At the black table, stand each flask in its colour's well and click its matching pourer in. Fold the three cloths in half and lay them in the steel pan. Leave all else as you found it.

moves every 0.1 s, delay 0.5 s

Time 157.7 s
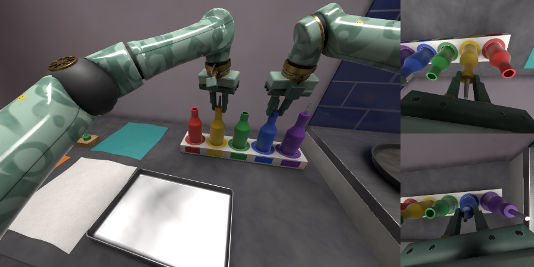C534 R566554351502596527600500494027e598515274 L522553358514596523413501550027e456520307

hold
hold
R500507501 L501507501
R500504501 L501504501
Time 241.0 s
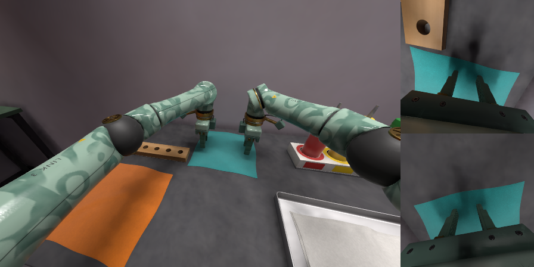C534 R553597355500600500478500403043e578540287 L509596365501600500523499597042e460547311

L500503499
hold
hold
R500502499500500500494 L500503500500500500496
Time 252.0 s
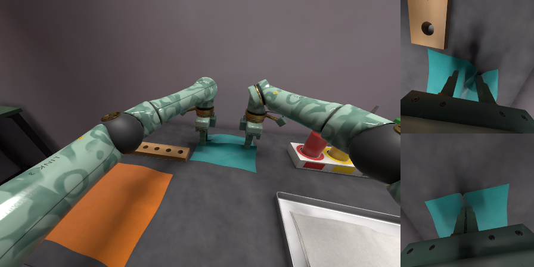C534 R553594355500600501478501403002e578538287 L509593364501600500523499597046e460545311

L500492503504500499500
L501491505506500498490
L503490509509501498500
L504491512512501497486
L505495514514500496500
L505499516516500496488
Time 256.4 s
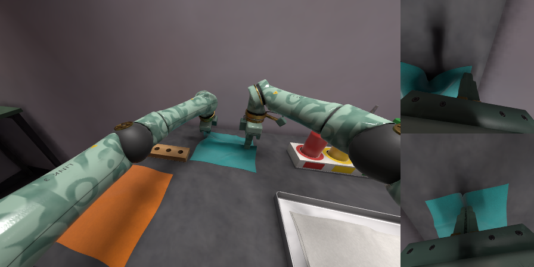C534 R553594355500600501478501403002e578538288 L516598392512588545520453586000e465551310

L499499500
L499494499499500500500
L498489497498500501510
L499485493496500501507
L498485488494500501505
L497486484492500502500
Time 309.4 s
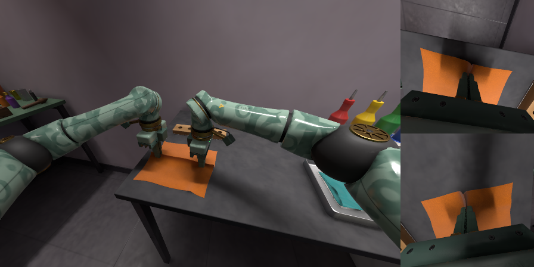C534 R506595333500600500475500403002e563539289 L465593344501600500527499596002e407555302

R501475499 L500475500e503486501
R501475499 L500474500e503486501
R502475499 L500474500
R504476499 L503476499
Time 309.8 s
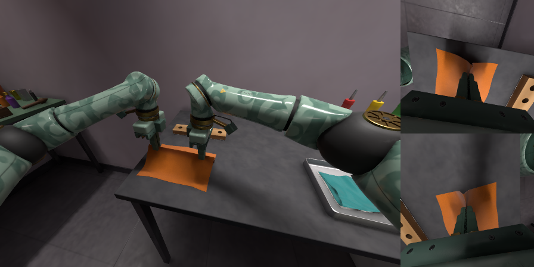C534 R506585333500600500475500403002e563534288 L465584344501600500527499596002e407548303

R507476498 L506477499
R512478498 L510478499e508478500
R517481498 L515480499500499500500
R522485499 L521484499
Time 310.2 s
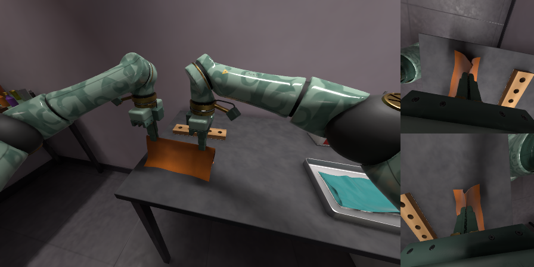C534 R507574333500600500475500403002e562527287 L465573344501600500527500596002e408542304

R528490499499499500500 L526489499
R532494498 L530494499
R535497498 L534497498
R537498498 L535499498
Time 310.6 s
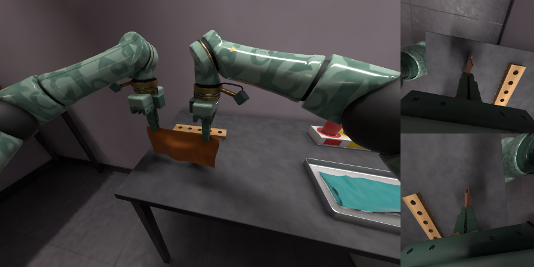C534 R510565333500600500475500403002e563521285 L468564344501600500527500596002e411533304

R538499498 L536500498
R537500498 L537500498
R537500498500500499500 L537500498
R537500499 L536500498501499500500
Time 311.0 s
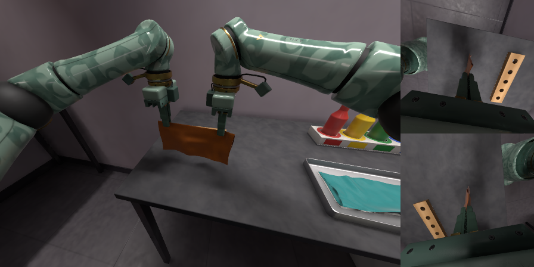C534 R522561332499600500476500403002e572518283 L480559343501600500526500597002e420528306

R537500499 L536500499
R537500498 L536500499
R538499498 L537501498
R537499498500499500500 L536500498
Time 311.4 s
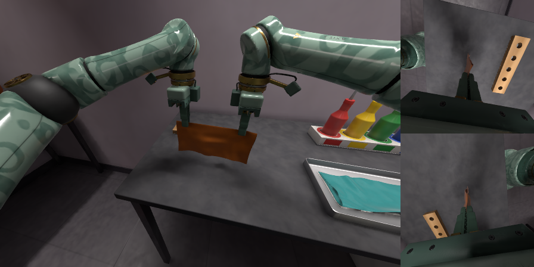C534 R538561332499600500476500403002e585517280 L495559343501600499526500597002e433526309

R535499498 L535500498
R531499499 L530500499
R525499499 L524500499e529507495
R517500499 L517500499
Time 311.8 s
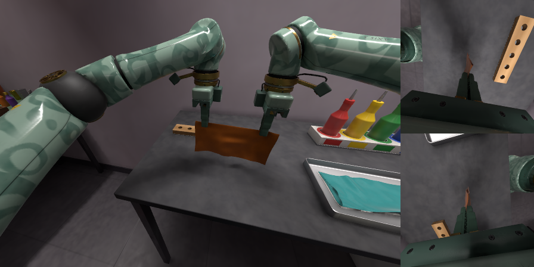C534 R553561331500600500476500403002e596517276 L511559342501600500525500597002e447524309

R511500499 L510501499
R505499499 L504500500
L501500500
R500499499
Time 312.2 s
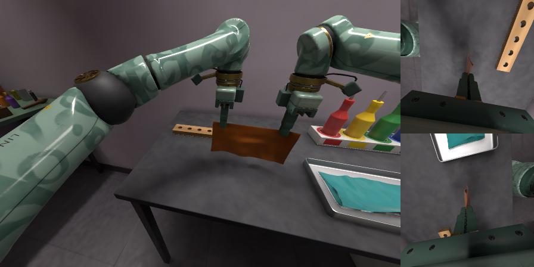C534 R567561331499600500477499403002e604518271 L525559342501600500525500597002e462524307

hold
hold
hold
hold
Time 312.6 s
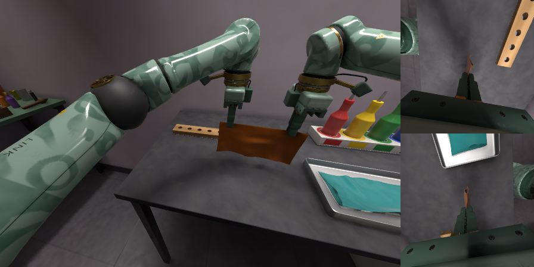C534 R572561331499600500477499403002e606518269 L529559341501600500525500597002e469526306

hold
B500496500
B500487500
B500477500
B500468499
B499460499
B499453500
B500447500
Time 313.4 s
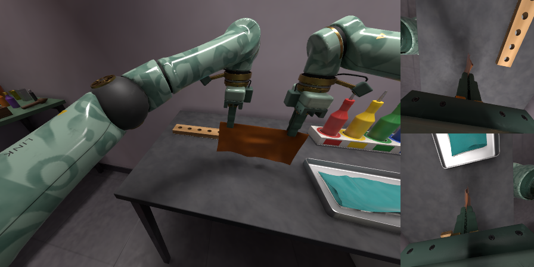C534 R572561331500600500477499403002e607518269 L529559341501600500525500597002e470526305

B500443499
B499439499
B499437499
B499437499
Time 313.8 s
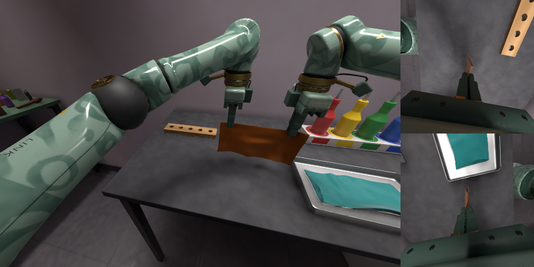C534 R572561331500600500477499403002e607518269 L529559341501600500525500597002e469526305

B499439499
B499442499
B500446499
B500452499
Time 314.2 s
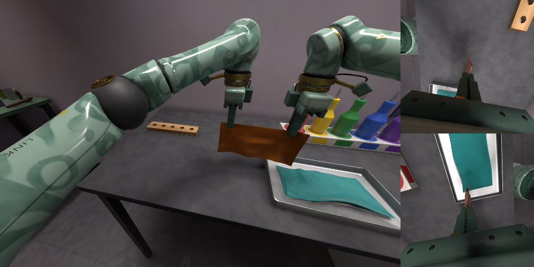C534 R572561331499600499477499403002e607518269 L529560341501600500525500597002e469526305

B500459500
B499467500
B499476500
B500485500
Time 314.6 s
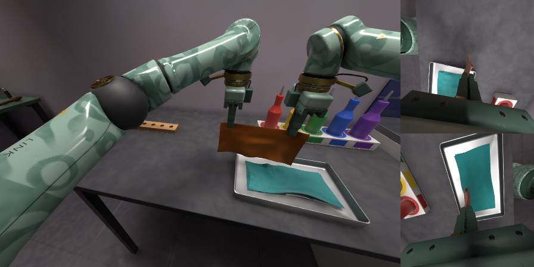C534 R572561331499600500477499403002e606518269 L529559341501600500525500597002e469526306

hold
R498500500500500499500
R498499499
hold
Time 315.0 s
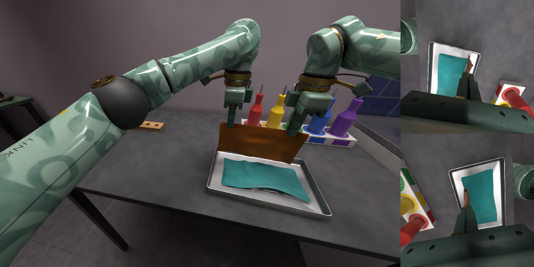C534 R572561331499600500477499403002e606518269 L529560341501600500525500597002e469526306

hold
hold
hold
L500499499
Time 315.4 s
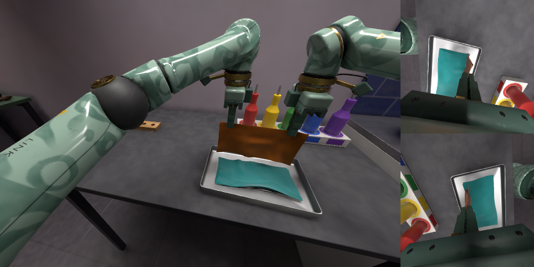C534 R572561331500600500477499403002e607518269 L529560341501600500525500597002e469526305

hold
hold
hold
hold
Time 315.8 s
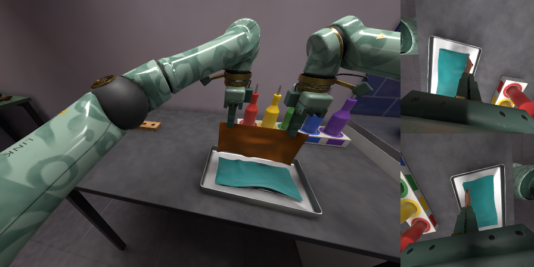C534 R572561331500600500477500403002e607518269 L529559341501600500525500597002e469526306

hold
hold
R501500500 L500500500
R502500501 L501501501
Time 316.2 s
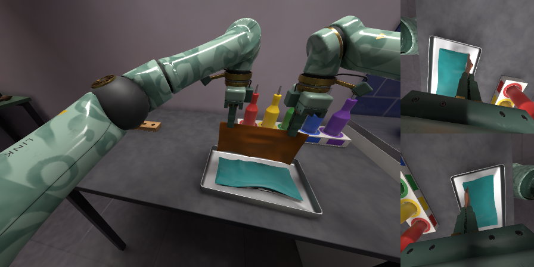C534 R572561331500600500476500403002e606518269 L529559341501600500525500597002e469526306

R504501503 L502502503
R505503504 L503502504
R506505505500501499500 L504504504
R506507505 L504507505500501501500
R505510504 L503510504
R505512501501500499500 L502512502
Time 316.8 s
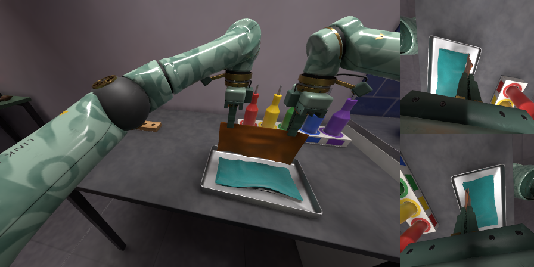C534 R572561331500600500477500403002e606518269 L530560342501600500525500597002e470526305

R503512498502500499500 L501512499501500500500
R501512496 L499512496502500500500
R499511493502500499500 L497511494503500499500
R498510492503500499500 L496510492504500499500
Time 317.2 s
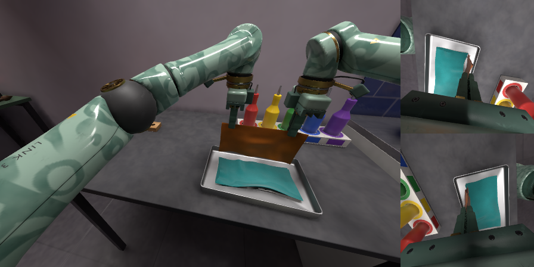C534 R574563334500600499476499403002e606519270 L531562344501600500526500597002e474527304

R498509490504500499500 L496510490504500499500
R499509489504501499500 L497510489504500499500
R499509488505501499500 L497509488504500499500
R498510487505500498500 L496510488504500499500
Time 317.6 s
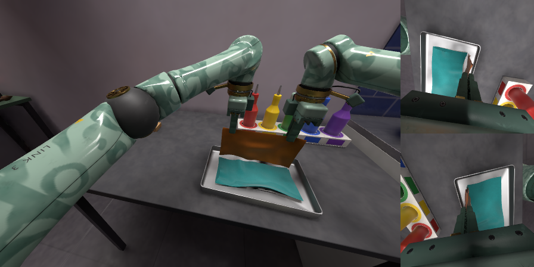C534 R575568333501600501476501403002e608522270 L532567343501600501526499597002e473531306

R498510487505500498500 L495511487505500499500
R498510487505500498500 L495511487505499499500
R498510487505500498500 L496510487505499499500
R498510487505500499500 L496510487505500499500
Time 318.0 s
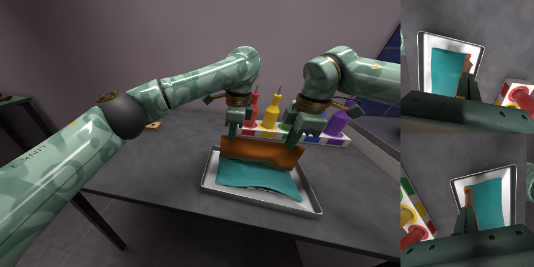C534 R574573330502600506476506403002e613525267 L531572340503600507526493596002e465534309

R498510487506500499500 L496510488505500499500
R497510487505500498500 L495510488505500499500
R498510487505500498500 L495510488505500499500
R498511488505501498500 L496511488505500500500
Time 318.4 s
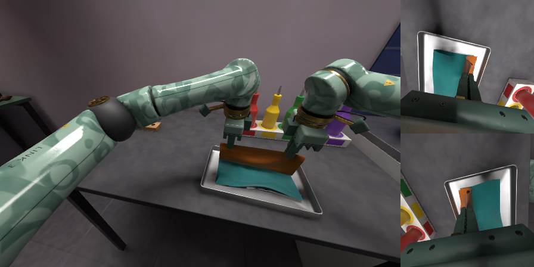C534 R573576325504599513476513404002e618528263 L530576335505599513526486596002e458537311

R498510488505501499500 L497510488505500500500
R498510488505500499500 L496510488505500499500
R498510489504500498500 L496510489504500499500
R498510489504500498500 L496509489504500499500
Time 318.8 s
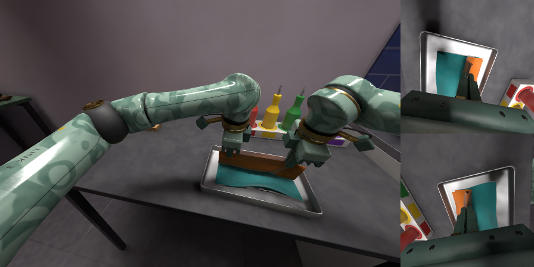C534 R571581319505598522477522405002e622531260 L529580330507598521525478594002e454539312

R499509489505500498500 L496509489504500499500
R499509489505500499500 L496510489505500499500
R498509489504501499500 L496510489505500499500
R498509489504501498500 L496509490504500499500
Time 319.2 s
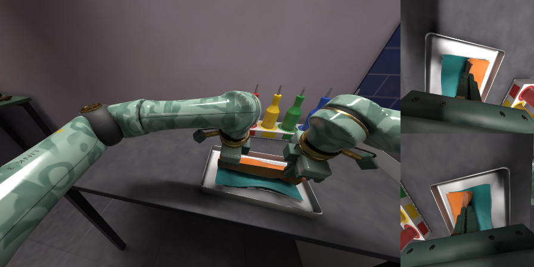C534 R570586315507596529477529407002e625534257 L527585325508596528525470592002e451541312

R499508490504500498500 L497508491503500500500
R499506492503500499500 L497506492503499500500
R500504494502501499500 L498504494503499500500
R500503496 L498503496
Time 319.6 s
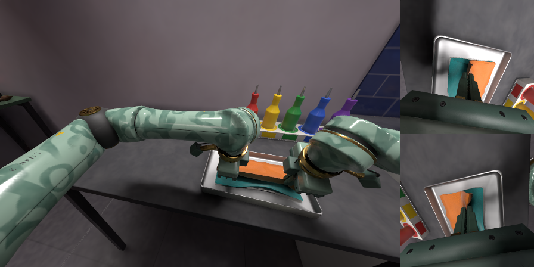C534 R569590310509593535478536409002e627536255 L526589320510593534524464590002e449543312

R500502498501500500500
hold
hold
hold
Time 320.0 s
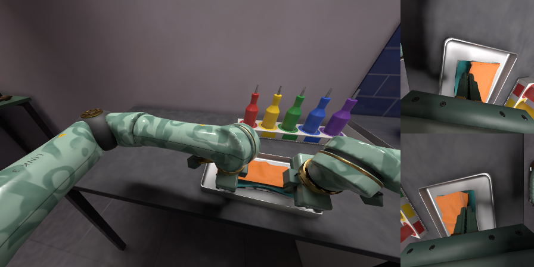C534 R568593307510591540478541411002e627538254 L525592317511591539523459588002e449544312

hold
hold
hold
R501499499
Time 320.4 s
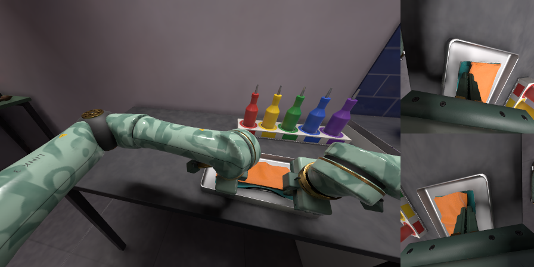C534 R568594306510591541478542412002e628539254 L525593316511591541523458588002e449544312

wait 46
R500499499500500499510 L499499500500500500506
R500499499500500499506
R500499499 L499498499500500500505
R500498498
R500497498500501500511 L499497498500500500505
R499496498 L499496497
R499494497500500500504 L499494497500500500504
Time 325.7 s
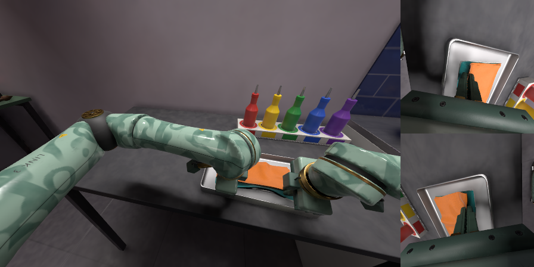C534 R568594306510591541478542412011e628539254 L525593316511591540523458588007e449544312

R499491495 L499491496
R499488494499500500506 L499488495499500500506
R499484494497500501500 L498484495497500501500
R500481495494500501510 L496481496495500501510e498488499
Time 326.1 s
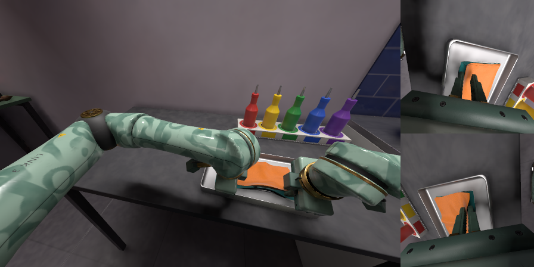C534 R568594305511591541478542412017e628538254 L525593316511591540523458588017e448544312

R502478497493500502500e499485496 L491478499494500502500e493487499
R504477497492499502514 L485476502493499502514e487485498
R508476498493499502500 L476475505493499502500e478486498
R510477499494499501516 L468477507494499501515e469488497
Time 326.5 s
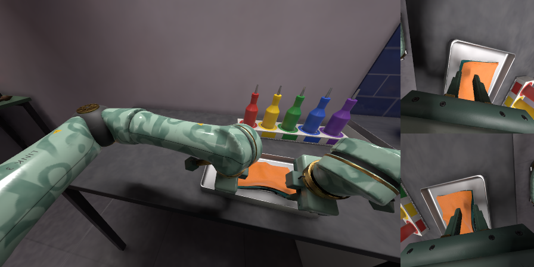C534 R567590304511591541478542412027e628536253 L524589314511591540523459588027e448541312

R512478501495499501500 L461479509495499501500
R514479501496499501515 L457480510496499502516
R515480500496499501500 L455480511496498502500
R515480500496499500515 L455480511496498501515
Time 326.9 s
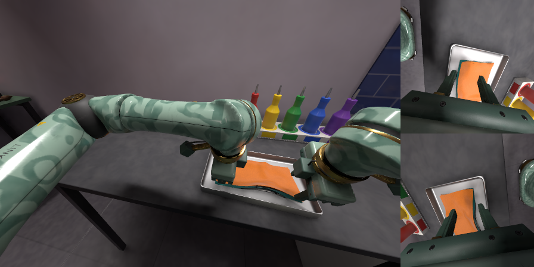C534 R568581302508594532478533408051e628531252 L521580314509594532524467591051e445535312

R514480500496498500500 L455480511496499501500
R513481500497498501510 L456481510496499501510
R512483500497499501500 L462483509497498502500
R510486500498500500503 L468486507498498502503
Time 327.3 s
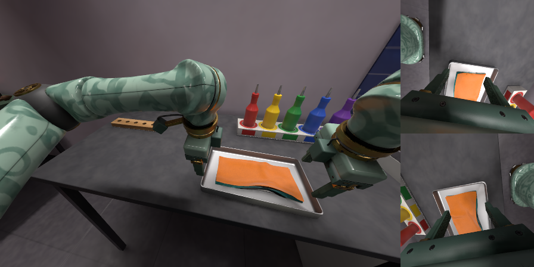C534 R574572303506597525479525406082e629527248 L505571318507597525523474594082e430529309

R507491501499500500500 L477490505498499501500e485500492
R505494500499500500500 L486494503
L494498501
L498499500
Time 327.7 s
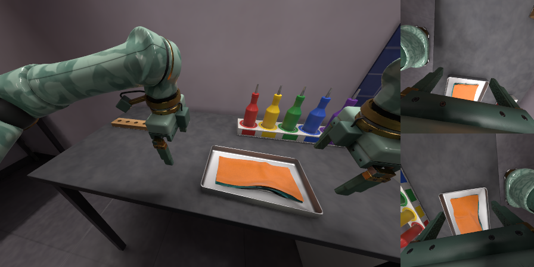C534 R580564303504598519481520404107e630524245 L486563322506598520522480595107e413527303

R500499500
hold
hold
hold
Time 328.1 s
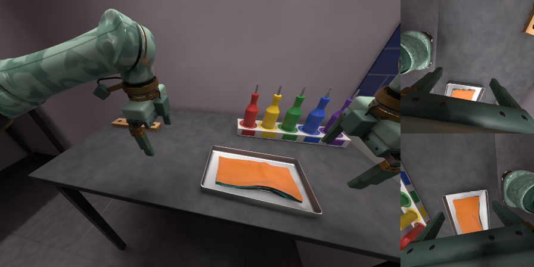C534 R583560304504599517481517403110e630522244 L476559325505598517520483596110e407527300

hold
L501500500
hold
hold
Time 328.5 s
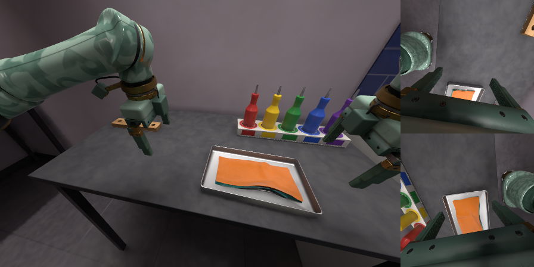C534 R584560304504599517481517403110e630522244 L476558325504598517520483596110e406526300

L500499499
hold
hold
hold
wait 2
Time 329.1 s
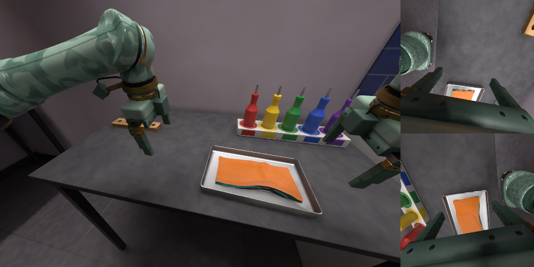C534 R584560304504599517481517403110e630522244 L476559325504598517520483596110e406526300

hold
hold
hold
hold
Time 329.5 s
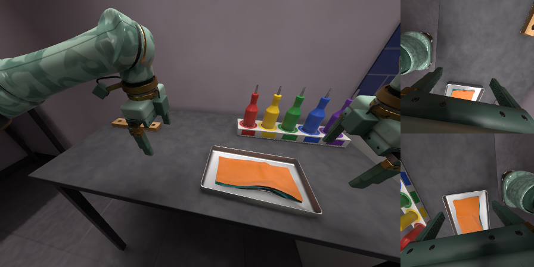C534 R584560304504599517481517403110e630522244 L476558325504598517520483596110e406526300

hold
hold
hold
hold
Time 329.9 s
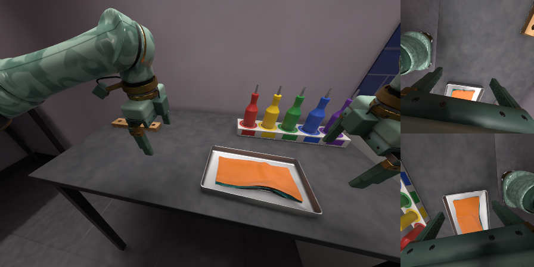C534 R584560304504599517481517403110e630522244 L476558325504598517520483596110e406526300

done
